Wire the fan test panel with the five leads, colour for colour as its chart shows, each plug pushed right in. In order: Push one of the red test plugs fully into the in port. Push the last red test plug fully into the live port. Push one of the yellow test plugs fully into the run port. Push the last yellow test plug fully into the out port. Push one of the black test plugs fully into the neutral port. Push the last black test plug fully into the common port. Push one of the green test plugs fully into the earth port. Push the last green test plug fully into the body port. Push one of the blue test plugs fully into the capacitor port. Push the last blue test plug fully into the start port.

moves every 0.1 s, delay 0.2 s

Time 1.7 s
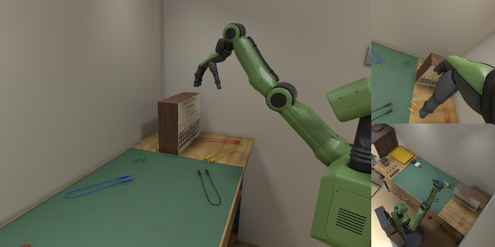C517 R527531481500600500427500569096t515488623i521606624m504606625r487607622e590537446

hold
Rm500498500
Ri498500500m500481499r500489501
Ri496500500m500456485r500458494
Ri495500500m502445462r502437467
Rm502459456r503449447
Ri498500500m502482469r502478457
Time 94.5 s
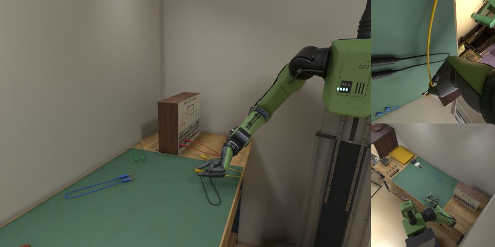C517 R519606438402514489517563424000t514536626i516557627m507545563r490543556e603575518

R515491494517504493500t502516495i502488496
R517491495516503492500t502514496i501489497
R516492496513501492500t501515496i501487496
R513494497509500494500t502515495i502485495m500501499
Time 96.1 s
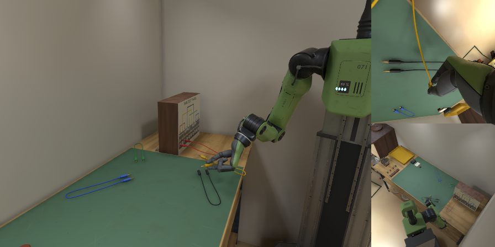C517 R528601442405529509521583448000t513535626i517556627m507544566r490543558e609587500

R501500501 B500500433
B500500426
B500500422
B500500418
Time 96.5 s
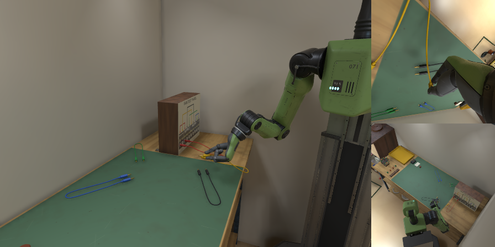C517 R529601465408529526511583446000t513535626i517556627m507544566r490543558e618587508

B500500417
B500500416
B500500419
B500500422
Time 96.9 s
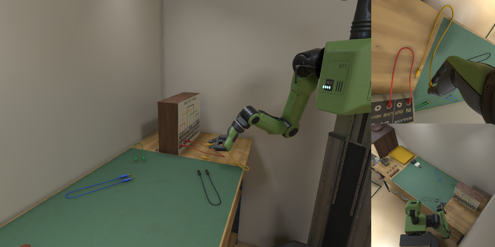C517 R538601499418529549497583445000t513535626i517556627m507544566r490543558e637587518

B500500428
B500500434
B500500443
B500500452
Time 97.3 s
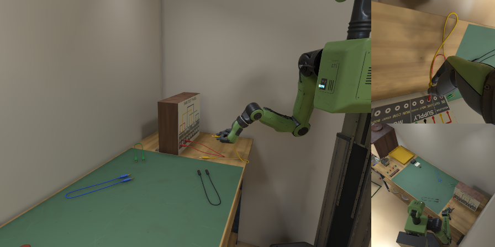C517 R550601521428529563486583446000t513535626i517556627m507544566r490543558e649587521

B500500463
R499500500 B500500474
B500500486
R499500499
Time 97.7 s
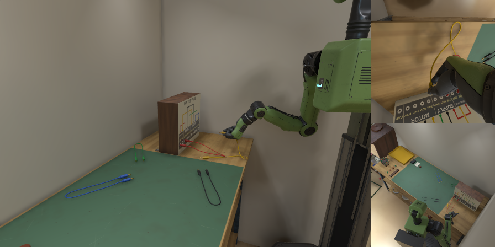C517 R561601536438529572479583449000t513535626i517556627m507544566r490543558e661587521

hold
hold
R500499500
hold
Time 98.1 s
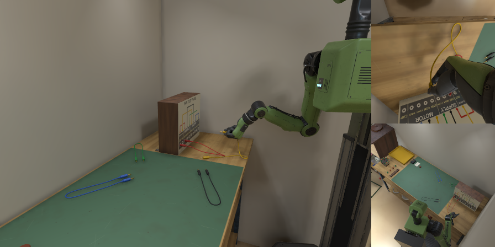C517 R561601536438529573479583449000t513535626i517556627m507544566r490543558e661587521

hold
hold
hold
R494502502
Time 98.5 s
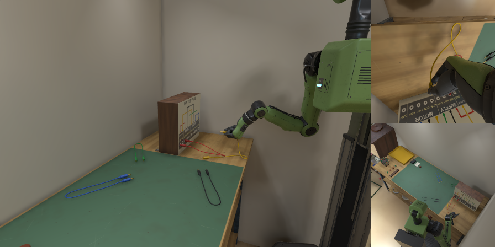C517 R561601536438529573479583449000t513535626i517556627m507544566r490543558e661587521

R486504505500501500500
R478505507
R473505508500502499500
R471505508
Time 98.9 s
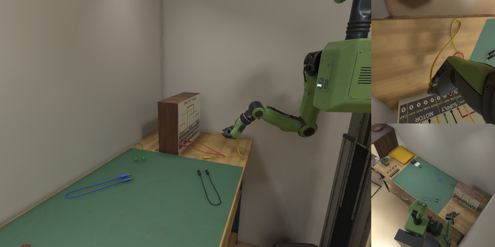C517 R556603538439529574478583449000t513535626i517556627m507544566r490543558e656588521

R470505507500502499500
R470504507
R469503507499501499500
R467505506
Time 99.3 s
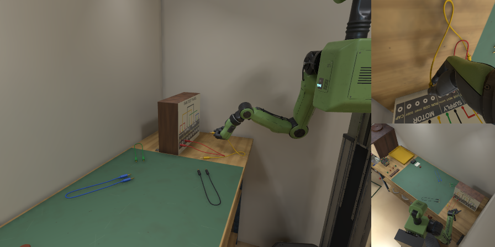C517 R546604541441530575478583449000t513535626i517556627m507544566r490543558e647589519

R466507506
R472509506t502513496r500499501
R481510505499500500500t502515496i501488496
R488509504t502513496i501489496m500501499r500500499
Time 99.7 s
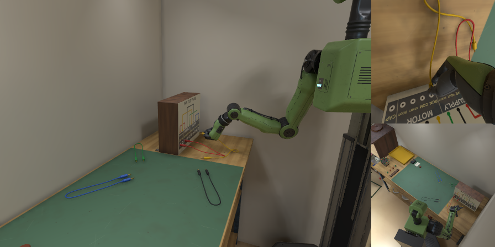C517 R533607544442531575478583449000t513535626i517556627m507544566r490543558e633589517

R493506502i501489497r500501500
R496503501t503511497
R499502500m500499501r500500501
hold
